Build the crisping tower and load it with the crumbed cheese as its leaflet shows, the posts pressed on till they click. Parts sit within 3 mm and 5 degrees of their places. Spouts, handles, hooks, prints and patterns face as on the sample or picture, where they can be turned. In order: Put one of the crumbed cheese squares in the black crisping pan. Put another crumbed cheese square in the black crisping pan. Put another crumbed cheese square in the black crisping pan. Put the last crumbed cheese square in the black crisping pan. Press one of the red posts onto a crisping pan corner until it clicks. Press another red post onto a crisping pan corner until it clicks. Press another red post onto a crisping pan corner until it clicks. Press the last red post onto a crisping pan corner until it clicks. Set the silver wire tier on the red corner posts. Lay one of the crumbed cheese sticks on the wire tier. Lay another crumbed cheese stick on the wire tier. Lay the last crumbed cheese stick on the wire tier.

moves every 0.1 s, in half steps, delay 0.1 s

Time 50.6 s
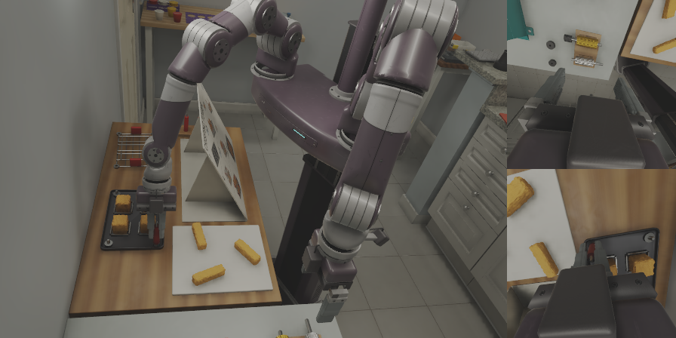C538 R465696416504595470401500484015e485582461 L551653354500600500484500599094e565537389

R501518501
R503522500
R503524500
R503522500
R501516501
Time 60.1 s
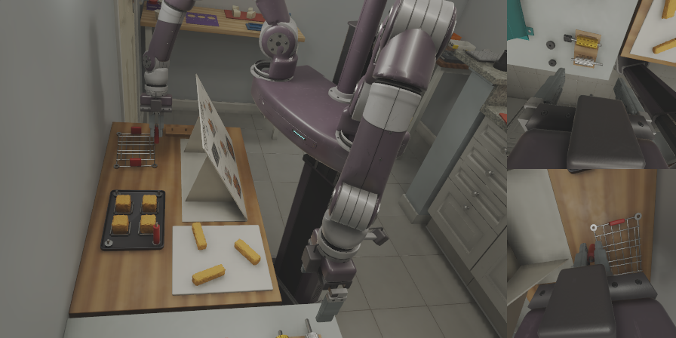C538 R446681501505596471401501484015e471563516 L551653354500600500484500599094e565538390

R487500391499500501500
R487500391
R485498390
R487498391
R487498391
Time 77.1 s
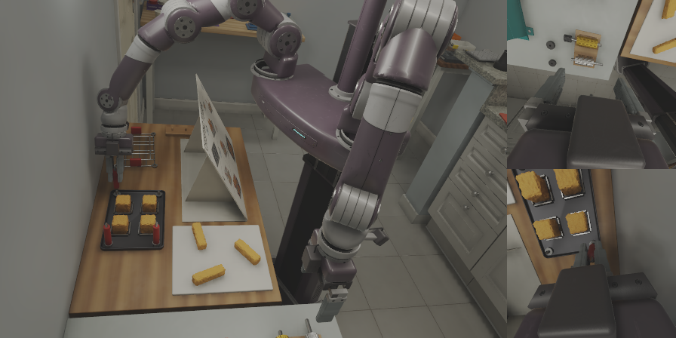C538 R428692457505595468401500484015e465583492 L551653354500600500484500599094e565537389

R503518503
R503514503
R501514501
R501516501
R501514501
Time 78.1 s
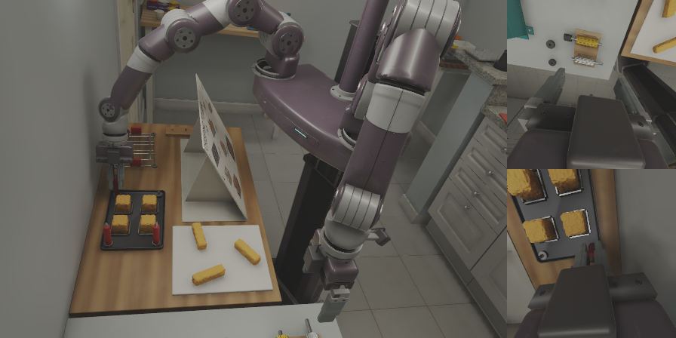C538 R428696457504595469401499484015e465588492 L552653354499600500484500599094e564537389

R501504504
R501498504
R501492507
R501490507
R501490504
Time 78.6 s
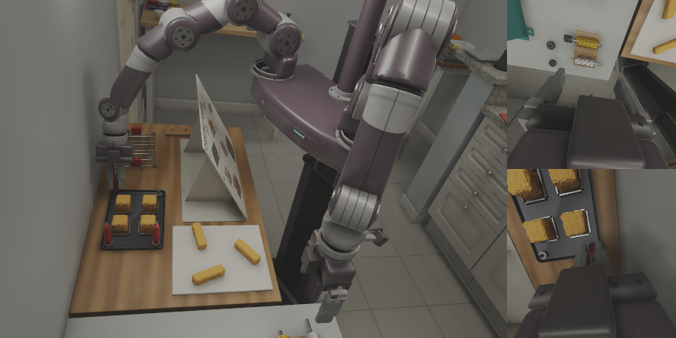C538 R428696458504595469401499484015e465587492 L551653354500600500484500599094e565537389

hold
hold
hold
R500496500
R501500501499500499514
hold
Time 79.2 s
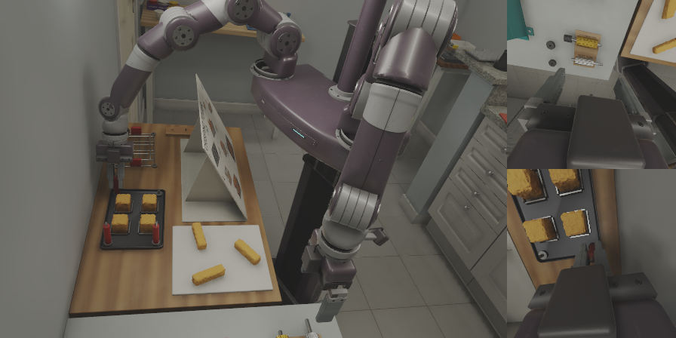C538 R427696457504595469401499484015e465587492 L551653354500600500484500599094e565537389

hold
hold
R501500501
hold
hold
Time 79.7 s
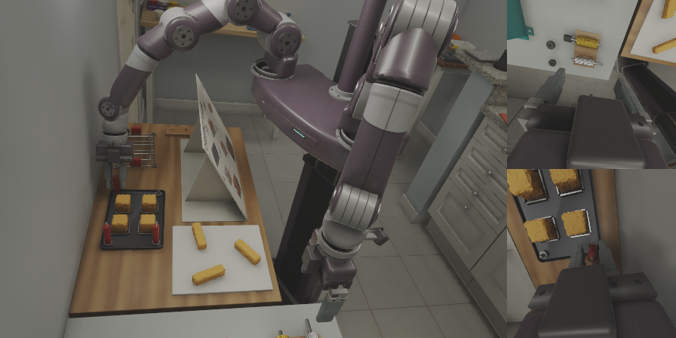C538 R428696458505595469401500484029e465587492 L551653354500600500484500599094e565537389

hold
R501482501
R503460503
R504434513
R509416528500502500503
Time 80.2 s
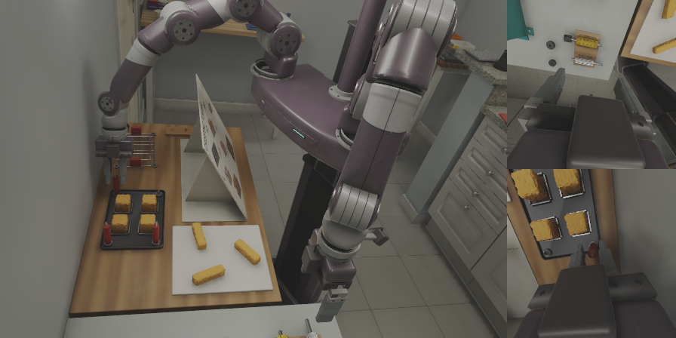C538 R428688459504595469401499484029e466580493 L551653354500600500484500599094e565537389

R517424554
R523444576500502500500
R527468592
R529488599500502497500
R530498600500504497500
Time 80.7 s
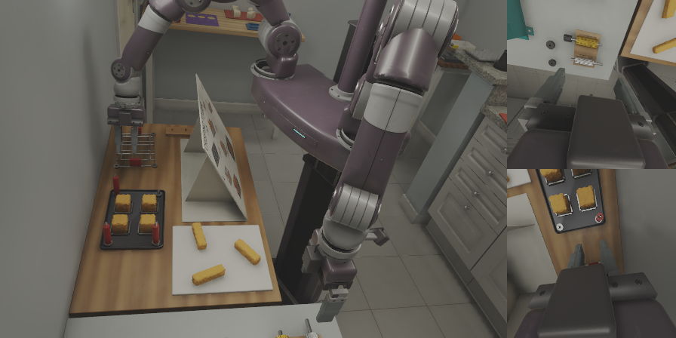C538 R433675479503595468401499486032e471564506 L551653354500600500484500599094e565537389

R530500600
R529500602501502499500
R532500602501502499500
R532500602500502500500
R530500600500504500500
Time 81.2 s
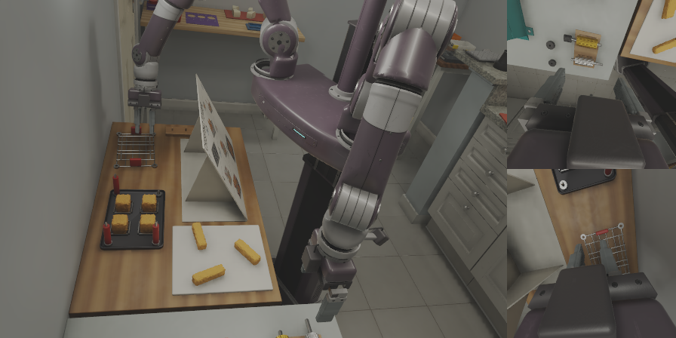C538 R439675504503595468401499489032e474562519 L551653354500600500484500599094e564537389

R529500602
R532500602501502499500
R532500602501504499500
R530500600
R532500599503502500500
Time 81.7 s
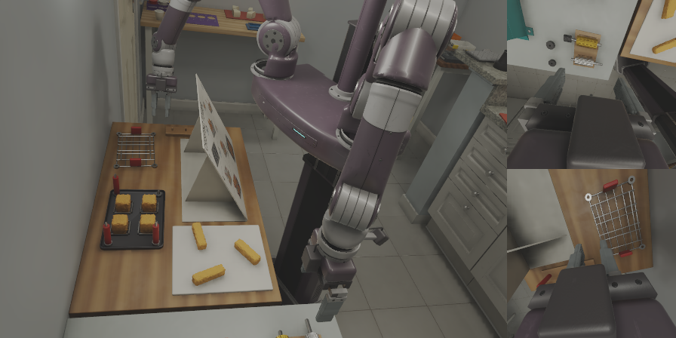C538 R447675534502594467400499492032e479562540 L551653355500600500484500599094e564537389

R537500599503502500500
R547500594501504499500
R559500586501504499500
R575500569501504499500
R589500549501504499500
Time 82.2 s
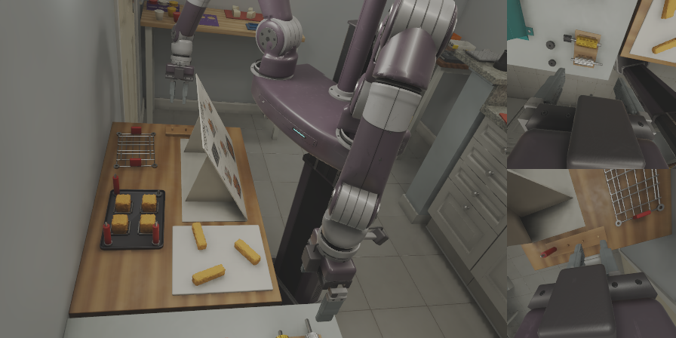C538 R460675559501595467400499496032e488562554 L551652355500600500484500599094e564537389

R598500521
R600500495501502499500
R595502481501504499500
R585506477
R556512483
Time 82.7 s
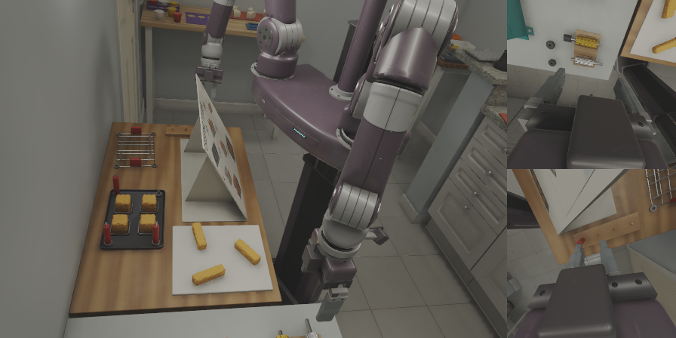C538 R485676559499595468400499499032e501558557 L551653355500600500484500599094e564537389

R531516491
R514514497
R504510499
hold
hold
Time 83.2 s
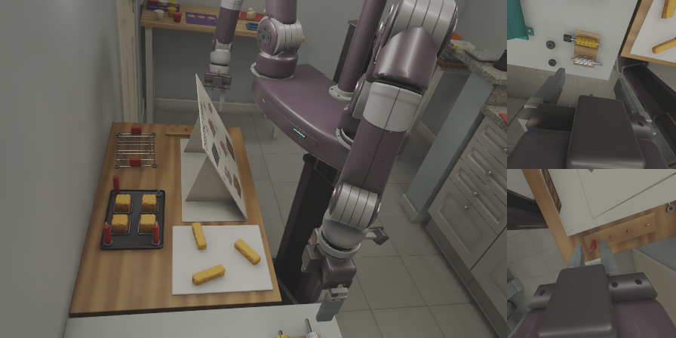C538 R489679558500595468400500499032e503560558 L551652355500600500484500599094e564537389

hold
hold
hold
R500500500
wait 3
R500510500
R501524501
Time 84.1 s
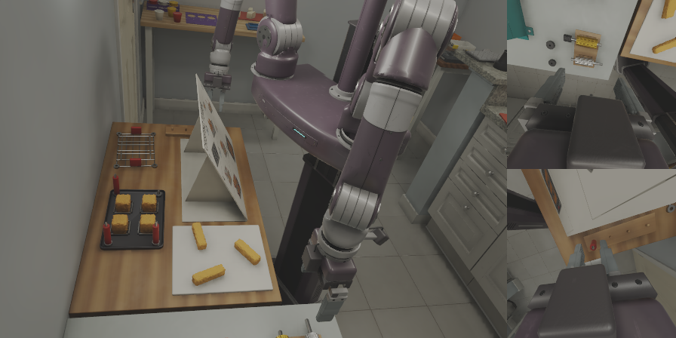C538 R489680558500595468400500499032e502560558 L551653355500600500484500599094e564537389

R500538503
R500548503
R501552501
R501550501
R500536500
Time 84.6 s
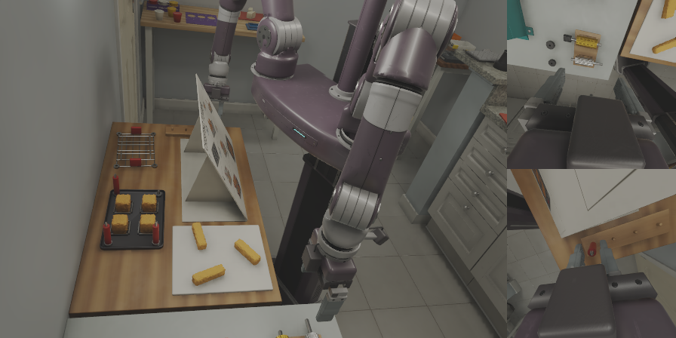C538 R489692558501595468400500499032e500570561 L551652355500600500484500599094e564537389

R500520500
R501508501
hold
hold
R501498499500500500468
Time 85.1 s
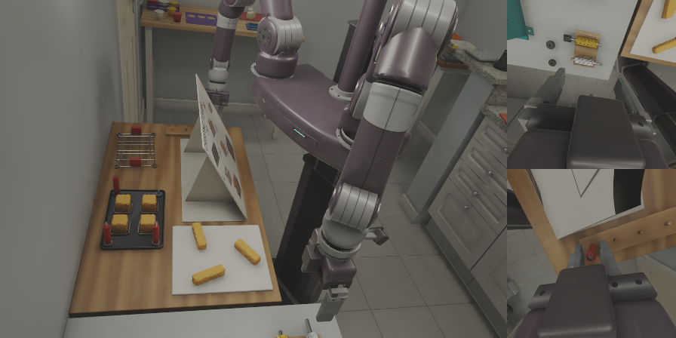C538 R489696559500595468400500499032e499575563 L551653355500600500484500599094e564537389

hold
hold
hold
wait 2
R500482500
R497462500
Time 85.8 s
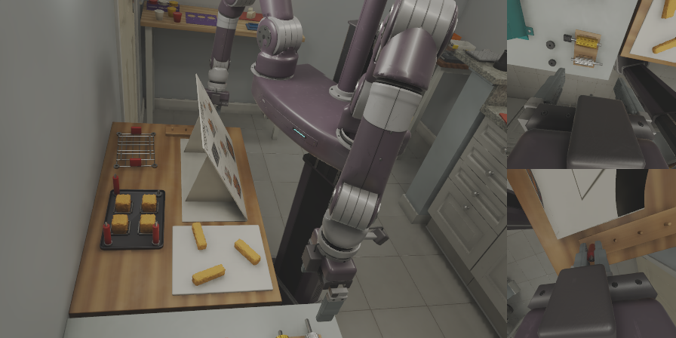C538 R489695558500595468400500499015e500573562 L551652355500600500484500599094e564537389

R482440502
R460430503
R432448506
R408472508
R398488503
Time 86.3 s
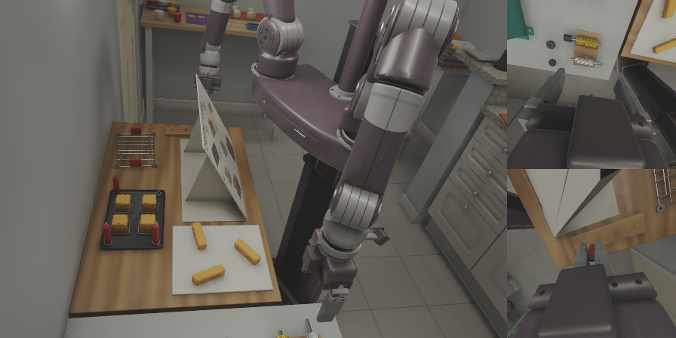C538 R475681559501595469400501499015e494564557 L551653354500600500484500599094e564537389

R397498496
R401500478
R409498458500502503500
R429498433
R453498414
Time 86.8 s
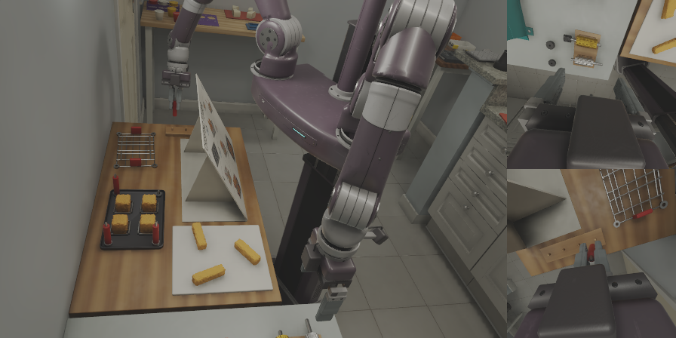C538 R450681550501595469400500499015e480567549 L551652355500600500484500599094e564537389

R477498401
R494498395
R505498395
R512498397
R513498398
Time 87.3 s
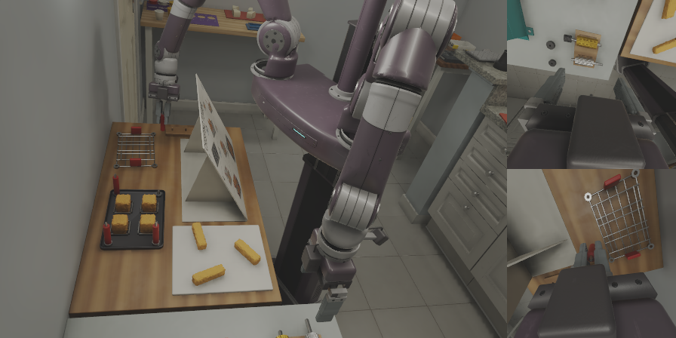C538 R448681521500595469400500499015e478564532 L551653354500600500484500599094e564537389

R515500397
R516500395
R513498398
R513498398
R515498397
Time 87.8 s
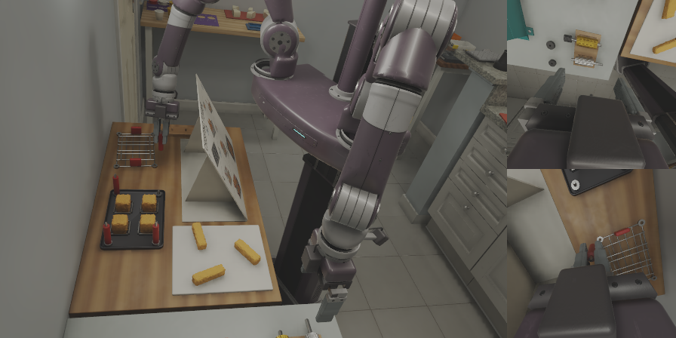C538 R452681493500595469400500499015e480563514 L551653354500600500484500599094e564537389

R512498397
R512500400
R512504405
R511506415
R508510443
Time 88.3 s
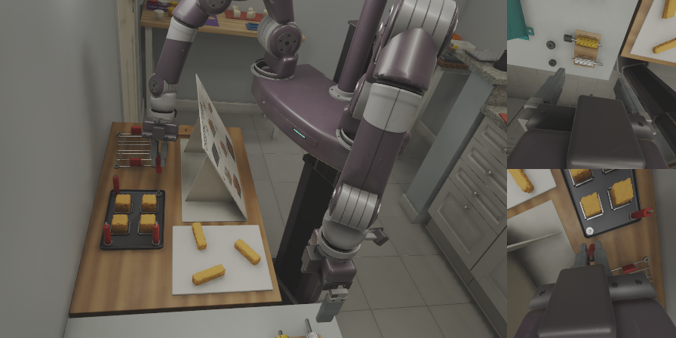C538 R456682466500595469400500500015e483564497 L551653354500600500484500599094e564537389

R505512469
R503508489499500501500
hold
R501500501
hold
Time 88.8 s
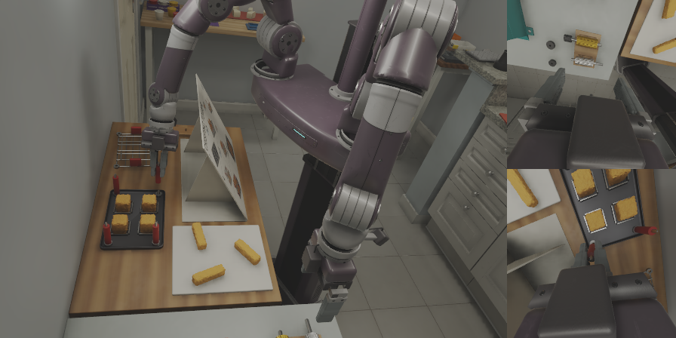C538 R457684462499595468400499499015e483566494 L551653354500600500484500599094e564537389

hold
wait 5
R501498504
hold
R500498503
hold
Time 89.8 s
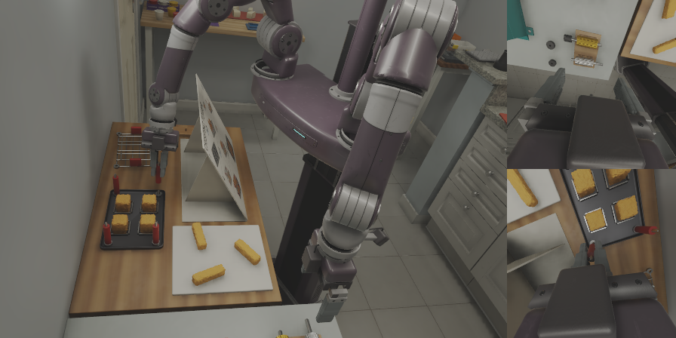C538 R457684462499595468400499499015e483566494 L551653354500600500484500599094e564537389

hold
R501514504
R501530504
R501536504
R500536503
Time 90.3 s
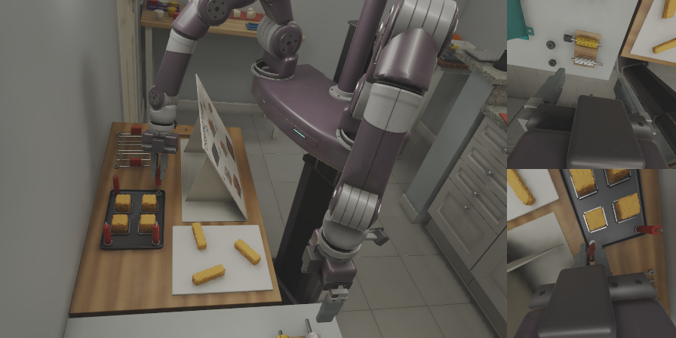C538 R457688463500595468400499499015e482572494 L551653354500600500484500599094e564537389

R500528503
R500516503
R503514503
R501516501
R500516500
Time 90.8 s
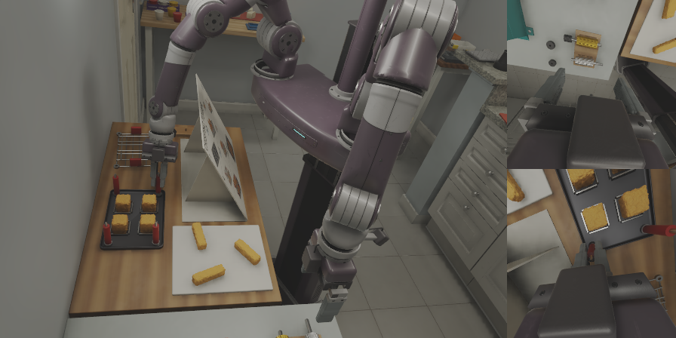C538 R457695463500595468400499499015e482578494 L551653354500600500484500599094e564537389

R500512500
R500518500
R500522500
R500522500
hold
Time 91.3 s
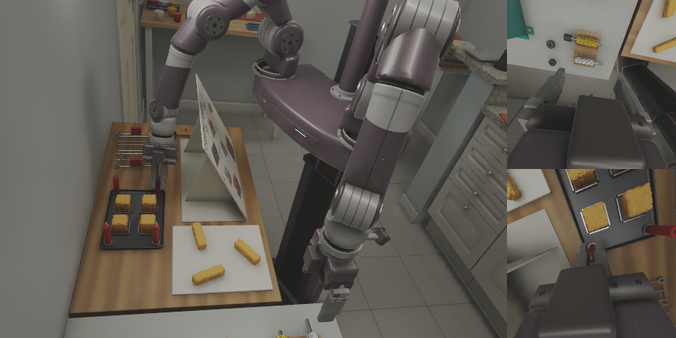C538 R457696463499595468400499499015e481579494 L552653354499600500484500599094e564537389

R500514500e494508494 Le503500503
R500506503e497502497
R500500503
R500494503
R500492503
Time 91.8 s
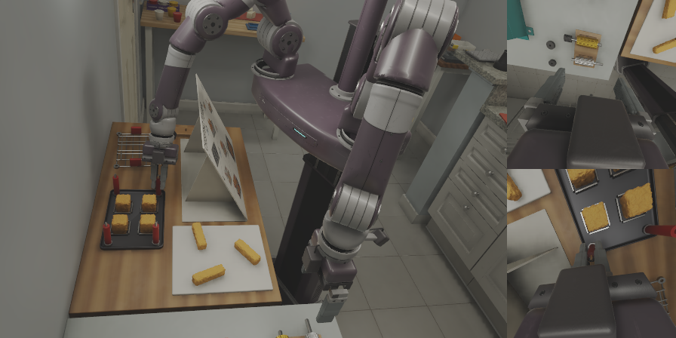C538 R457696463499595468400499499015e481578494 L551653354500600500484500599094e564537389

hold
hold
hold
R501496501
R501500501500498500514
hold
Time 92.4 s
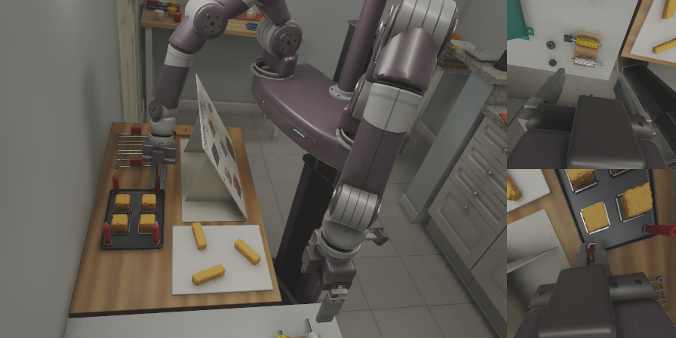C538 R457696463499595468400499499015e481578494 L551653354500600500484500599094e565537389

hold
hold
hold
hold
R501482504500502500500
R499460504
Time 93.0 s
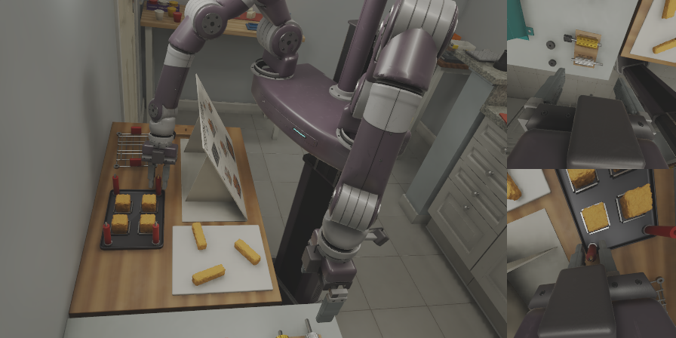C538 R457696463500595468400499499029e481576494 L551653354500600500484500599094e564537389

R493438507501508499500
R487428513503516497500
R479448519504524496500
R472476523506532494500
R469496526507536493500
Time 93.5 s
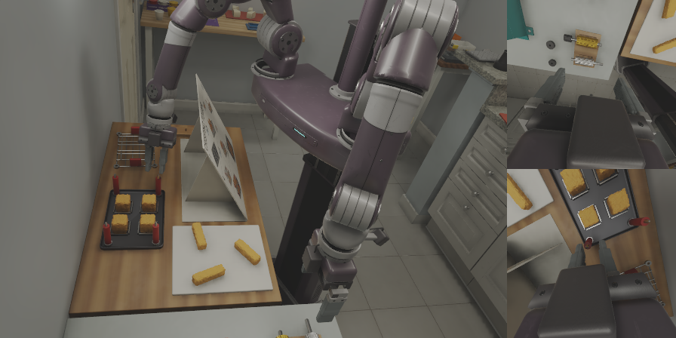C538 R453682465497595470401500510029e481564495 L551653354500600500484500599094e564537389

R470504527507536493500
R473508530507536493500
R475508531508534494500
R476508530508534494500
R476508530508536494500
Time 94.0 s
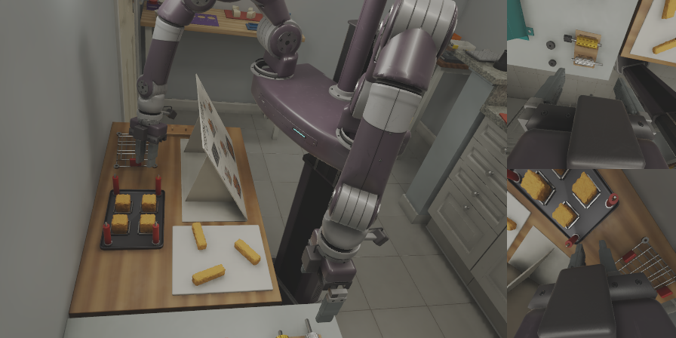C538 R444683473495598479411505546029e471562495 L551653354500600500484500599094e565537389

R478508531507536493500
R479508533507536496500
R482506535507534496500
R485506535507534493500
R485508535508536494500
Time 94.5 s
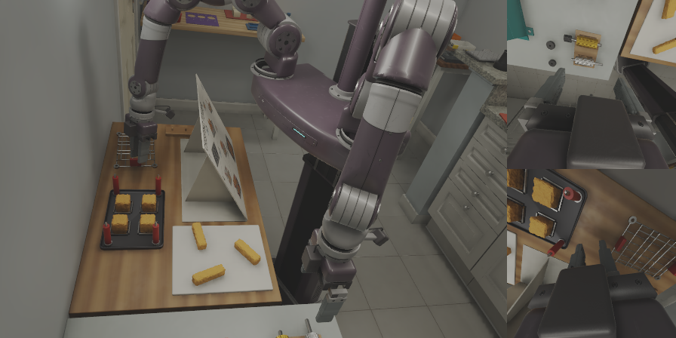C538 R438685481495599488432506573029e462563496 L551653354500600500484500599094e565537389

R485508535508536494500
R486506537507536496500
R489508540507536496500
R489510540508536494500
R490512538508534494500
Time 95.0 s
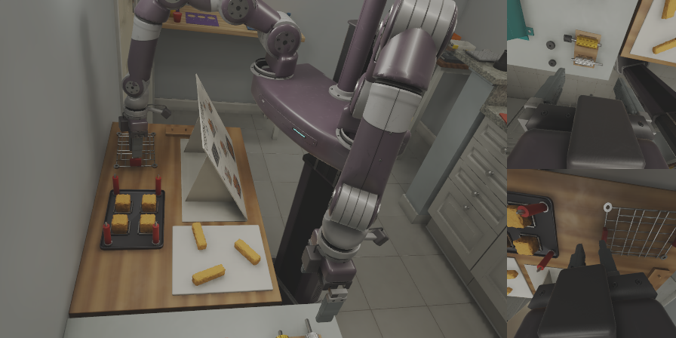C538 R433688491498600496461503592029e457565500 L551653354500600500484500599094e565537389

R493516527506526497500
R497520517503516497500
R499514507
R500508503
R501504501
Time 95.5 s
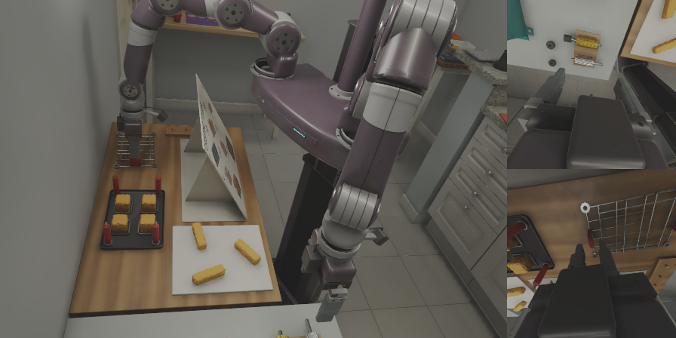C538 R432692496501600500477500597029e455570502 L551653354500600500484500599094e565537389

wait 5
R503498500
hold
hold
hold
R503508500500502500500
